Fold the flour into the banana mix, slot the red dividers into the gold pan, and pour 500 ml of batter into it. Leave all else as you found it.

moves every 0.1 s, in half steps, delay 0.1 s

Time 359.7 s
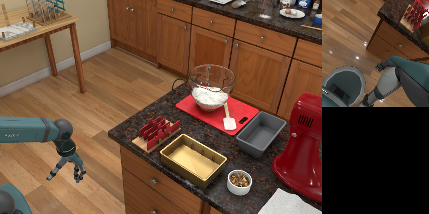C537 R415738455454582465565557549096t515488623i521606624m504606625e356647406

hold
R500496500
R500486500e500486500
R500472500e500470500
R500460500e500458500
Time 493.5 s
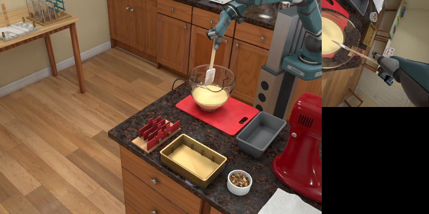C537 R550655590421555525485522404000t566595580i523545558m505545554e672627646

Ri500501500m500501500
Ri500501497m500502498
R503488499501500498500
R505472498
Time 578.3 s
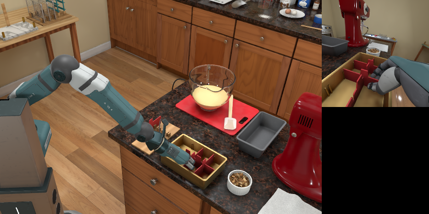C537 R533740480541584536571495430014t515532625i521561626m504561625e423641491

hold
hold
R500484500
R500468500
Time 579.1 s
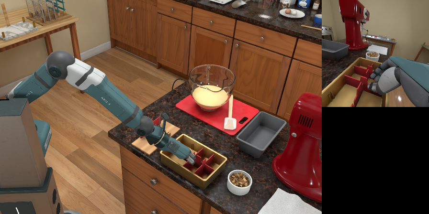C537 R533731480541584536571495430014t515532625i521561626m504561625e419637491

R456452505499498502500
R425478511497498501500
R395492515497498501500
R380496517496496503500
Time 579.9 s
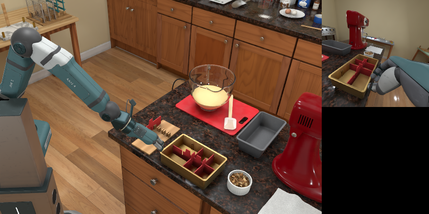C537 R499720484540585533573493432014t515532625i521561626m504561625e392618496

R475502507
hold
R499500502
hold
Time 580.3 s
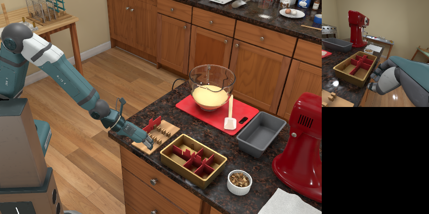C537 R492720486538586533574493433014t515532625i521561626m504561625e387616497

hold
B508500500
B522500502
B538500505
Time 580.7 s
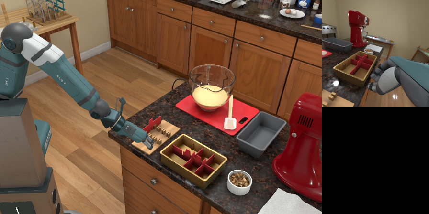C537 R492720486538586533574493433014t515532625i521561626m504561625e387616498

B550500508
B557501508
B557501508
B553501506
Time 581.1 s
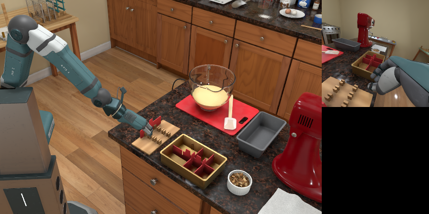C537 R490720508538586534575493434014t515532625i521561626m504561625e385616517

B544500505
B532500503
B516500502
hold
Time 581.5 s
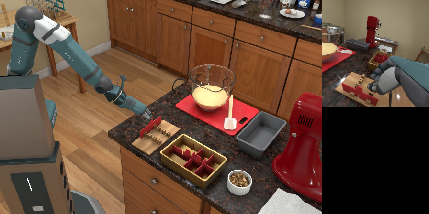C537 R488720529537586534576493435014t515532625i521561626m504561625e383616536

hold
hold
hold
hold
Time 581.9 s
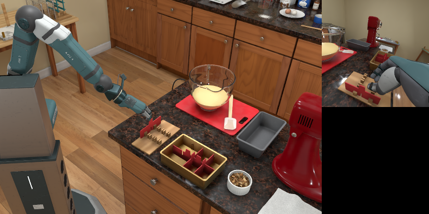C537 R488720530537586534576493435014t515532625i521561626m504561625e383616538

hold
R500514500
R500528500
R500542500
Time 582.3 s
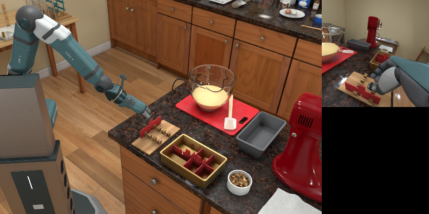C537 R488721530537586534576493435014t515532625i521561626m504561625e384616537

R500548500
R500544500
R500538500
R498534499
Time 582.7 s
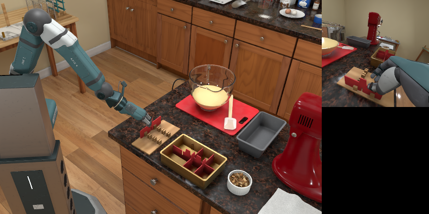C537 R488730530537586534576493435014t515532625i521561626m504561625e391619536

R498532499
R500528500
R500526500
hold
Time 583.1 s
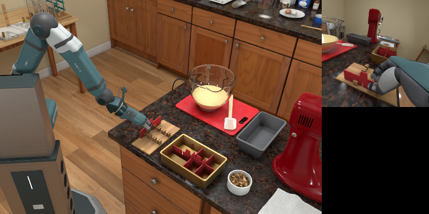C537 R488737530537586534576493435014t515532625i521561626m504561625e396622536

R500504500
hold
R500500500
Rt500506500i500494500m500495500
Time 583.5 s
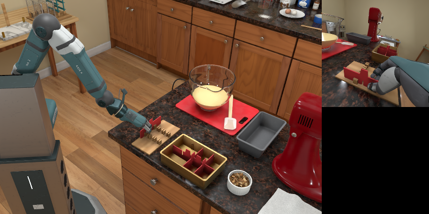C537 R488739530537586534576493435014t515532625i521561626m504561625e398623535

hold
Rt500506500i500493500m500495500
Rt500506500i500493500m500495500
Rt500505500m500495500
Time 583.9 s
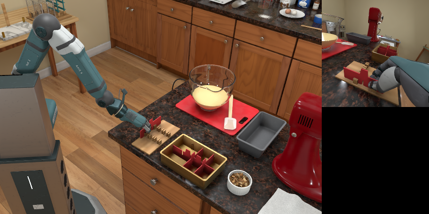C537 R488739530537586534576493435004t515537625i521556626m505557625e398623535

Rt500500499m500495500
Rt501505498i500495498m500499499
Rt501510496i499493497m500498498
Rt501514495i499493497m500498497
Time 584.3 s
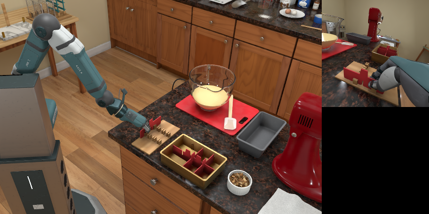C537 R488738530537586534576493435001t515537625i521552626m504554626e398623535

Ri499495498m500497498
Rt501510497i500498499m500498499
hold
hold
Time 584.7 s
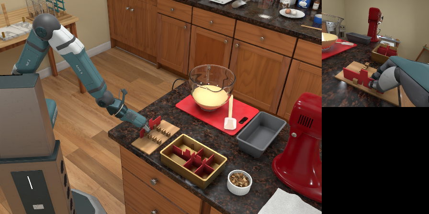C537 R488739530537586534576493435000t515538625i521551626m504554625e398623535

hold
R500494500
R500488500
R500482500
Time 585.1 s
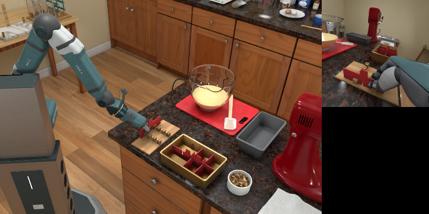C537 R488738530537586534576493435000t515537625i521551626m504554625e397622535

R499480502
R499472502t501508498i500499499
R500462500t501509497i500498499
R500440500t501511497
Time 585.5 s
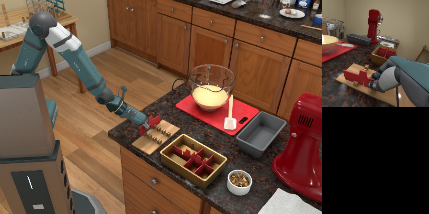C537 R488734530537586534576493435000t515537625i521551626m504553625e394621536

R503422499
R514430499t502510497m500498499
R531454497
R567480494
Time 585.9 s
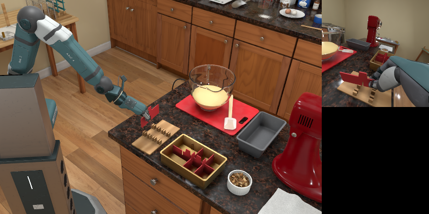C537 R489720529537586534576493435000t514538625i521550626m504554625e384616537

R598494489
R614500486t502510497i499498499m500497499
R610500484t503512496i499497498m500497498
R585500488t503513496m500496498
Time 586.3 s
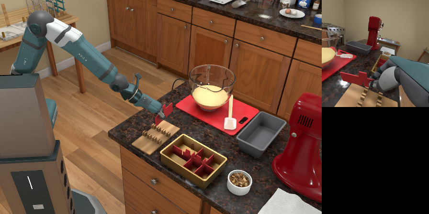C537 R507718527536586534576494435000t514538625i521550626m504554625e395621536

R553500491i500496498
R525500496
Rt503511497i500497499m500497499
Rt502509497i500498499m500498499
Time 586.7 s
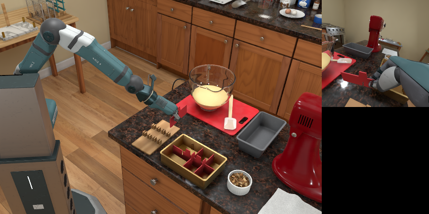C537 R520718525536586535576494435000t514538625i521550625m504554625e404627534

hold
Rt502510497
B491500498
B476500494
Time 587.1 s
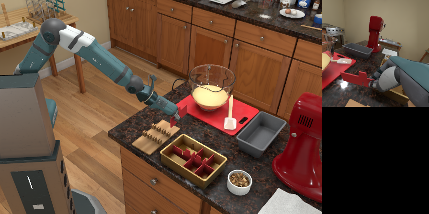C537 R520718525537586534576493435000t515538625i521550626m504554625e404627534

B460500490
R500500491500500500500 B450501487
R500500500 B448501486
B454501488
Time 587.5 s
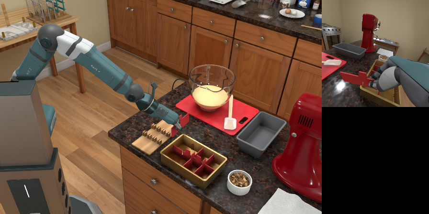C537 R521718506538586533574493433000t514538625i521550626m504554625e406627519

B465500492
B481500496
hold
hold
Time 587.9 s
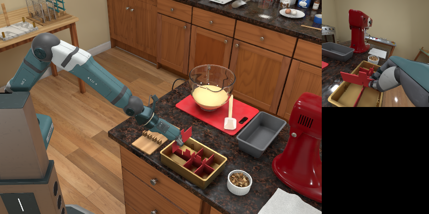C537 R522718487539586533573493432000t514538625i521550626m504554625e407627502

hold
hold
hold
hold
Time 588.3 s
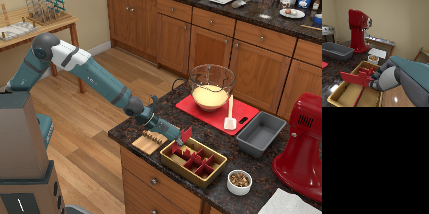C537 R522718487539586532573493432000t514538625i521550626m504554625e407627503

R500502500503502502500
R501504498506506501500
R503506499510508503500
R502508501511510504500
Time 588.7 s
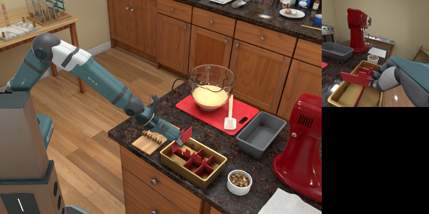C537 R522718488539586534571495430000t514538625i521550626m504554625e407627503

R502510501511510504500
R502510501512510502500
R502516501t503510497m500497498
R500522500503502502500
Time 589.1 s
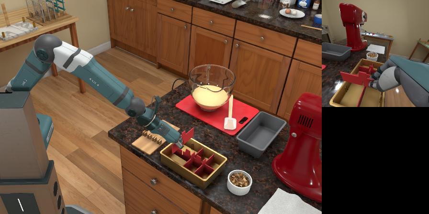C537 R523720488539584538566503425000t514538625i521550626m504554625e409628502

R500526500
R500528500
R498526499
R498522499
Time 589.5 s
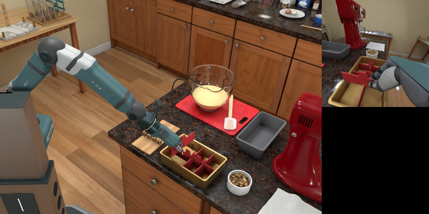C537 R523725488539584539565505424000t515538625i521550626m504553624e411630502

R500516500
R500512500
R500506500
hold
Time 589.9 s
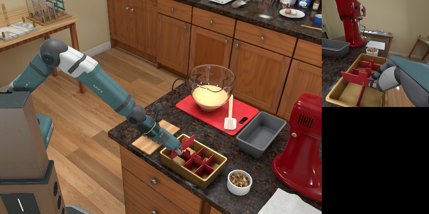C537 R523729488539584539565505424000t515538625i521550626m504553624e413632501

hold
R500502500498500499500
R500504500497498496500
R498508499
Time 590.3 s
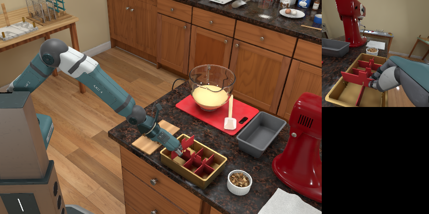C537 R523730488539584539566504425000t515538625i521550626m504553624e413632501

R498510499
R500510500
R500508500
hold
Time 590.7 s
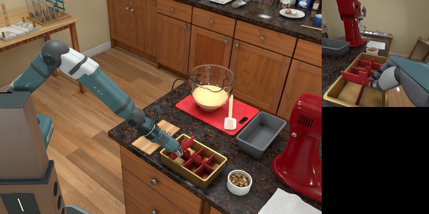C537 R523731488540583538566503425000t515538625i521550626m504554624e414632501

R500502500
hold
hold
R500498500
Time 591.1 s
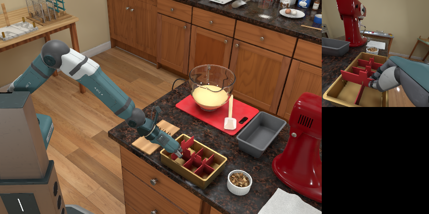C537 R523732488540583538566503425000t515538625i521550626m504554624e414633501

R500494500499498502500
R500494500497498501500
R499494502497498501500
hold
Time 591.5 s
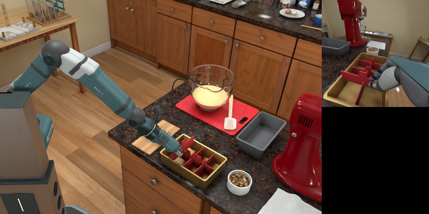C537 R523731488539584538567502426000t515538625i521550626m504554624e414632501

hold
hold
R500502500
hold
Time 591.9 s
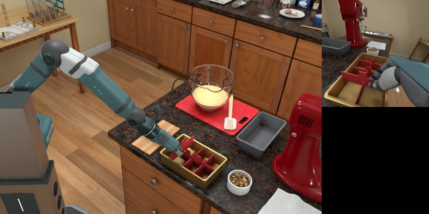C537 R522731488539584538567502426000t515538625i521550626m504553624e413632501

R500506500
R500508500
hold
R500504500
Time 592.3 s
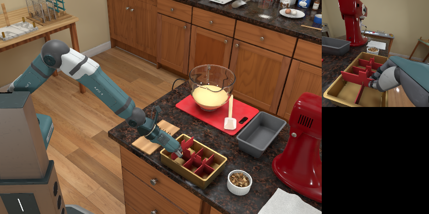C537 R523732488539584538567502426000t515538625i521550626m504553624e414633501

hold
hold
hold
R498506499
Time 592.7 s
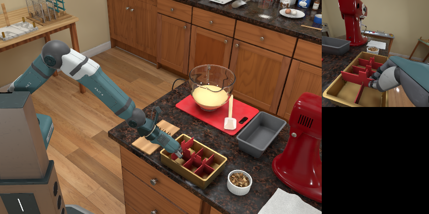C537 R523732488539584538567502426000t515538625i521550626m504553624e414633501

R498512499
R500516500
R500518500
R500520500
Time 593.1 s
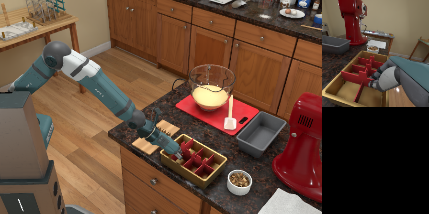C537 R522735488539584537567502426000t515538625i521550626m504553624e416634501

R500520500
R500518500
R500512500
R500506500
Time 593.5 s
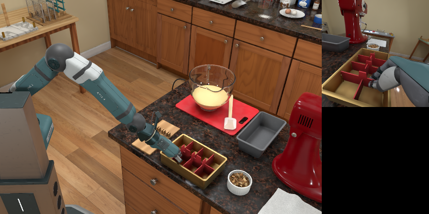C537 R523739488539584537567502426000t515538625i521550626m504553624e418636500

hold
hold
hold
Rt501506499i500499500m500498500
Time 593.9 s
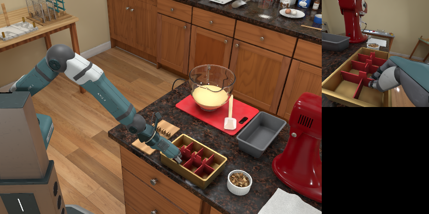C537 R523740488539584537567502426000t515538625i521550626m504553624e418636500

Rt500499500i500501500m500499500
Rt500498500i500502501m500502500
Rt500496500i500504501m500505500
Rt500493499i500513500m500509500
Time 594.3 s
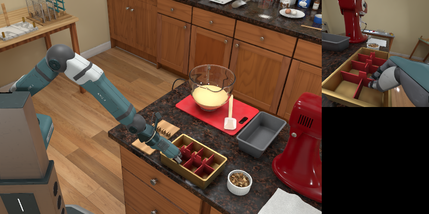C537 R523740488539584537567502426001t515536625i521551626m504554625e418636500

Rt501494499i500515500m500507500
Rt500498500i500509499m500504501
Rt500501500i500502499
Rt500502500
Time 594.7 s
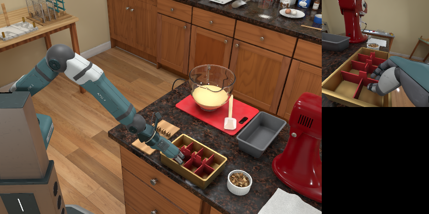C537 R523740488539584537567502426017t515530624i521563626m504562625e418636500

hold
hold
R500486500
R500468500
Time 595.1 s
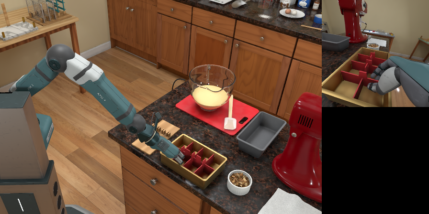C537 R523740488539584537567502426015t515532624i521562625m504562625e418636500

R498450499m500499500
R497438501
R494426506501502498500
R489418515503502495500
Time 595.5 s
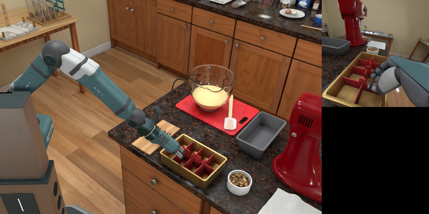C537 R522730488539584537567502426014t515532624i521562625m504562625e413632501

R474416534507504488500
R458418554512504479500
R447418569516504475500
R443414576519502474500
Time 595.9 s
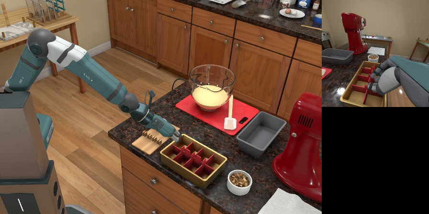C537 R518713494547578540565500424014t515532624i521562625m504561625e401623505

R443412578522502473500
R443412581522500473500
R442412582524498474500
R443414581524496474500
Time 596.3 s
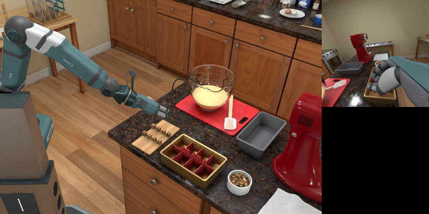C537 R506694510562561549564498423014t515532624i521562625m504561625e382615511

R448420576525494475500
R455428569523494479500
R466446552518494485500
R478466536511496492500
